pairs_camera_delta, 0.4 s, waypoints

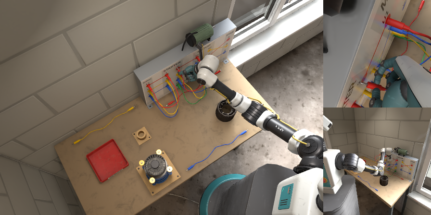R 90 -170 1374, -86 23 45, 44 -9 89, 0, tips 18 35 107, 23 55 108, 6 45 62, -10 43 56, -22 42 51. Base. Camera 1418, -5 -39 -92

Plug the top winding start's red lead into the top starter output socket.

position x=+4 y=-5 z=-2 rotation rx=+0.0 ry=+0.1 rz=+0.0 thumb thumb_x=+3 thumb_y=+10 thumb_z=-6 index index_x=-2 index_y=-10 index_z=-6 middle middle_x=+0 middle_y=-1 middle_z=+1 ring ring_x=+0 ring_y=+0 ring_z=+0 little little_x=+1 little_y=+0 little_z=+1 | base forward=+0 left=+1 turn_left=+0.0
